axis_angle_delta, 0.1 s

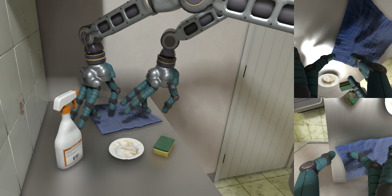R 674 419 81, 13 2 -99, 20 98 5, 58, tips 0 -45 232, 37 164 206, 0 42 234, -37 164 207. L 756 659 86, -1 -14 -99, 37 -92 12, 58, tips 0 45 232, 37 -164 207, 0 -42 234, -37 -164 207. Camera -133 973 553, 78 -48 -39, -50 -86 5

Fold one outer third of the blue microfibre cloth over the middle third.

right position: 0.6 0.9 -0.6; rotation: -0.40 -0.28 -0.87 5.2; gripper: 5.8; thumb: 0.0 0.0 0.0; index: 0.0 0.0 0.0; middle: 0.0 0.0 0.0
left position: -3.0 -0.3 -1.0; rotation: 0.18 0.70 0.69 7.9; gripper: 5.8; thumb: 0.0 0.0 0.0; index: 0.0 0.0 0.0; middle: 0.0 0.0 0.0; ring: 0.0 0.0 0.0
